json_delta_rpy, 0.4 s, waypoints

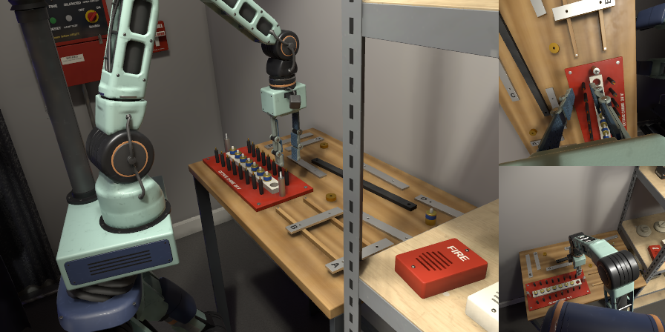R 419 137 103, 0 1 -100, -96 -26 0, 38. Base. Camera 109 -840 577, 19 88 -44, 96 -25 -10

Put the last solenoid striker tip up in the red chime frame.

{"arm": {"position": {"x": 95.0, "y": -114.5, "z": 0.7}, "rotation": {"roll": -0.2, "pitch": -0.2, "yaw": 0.0}}}
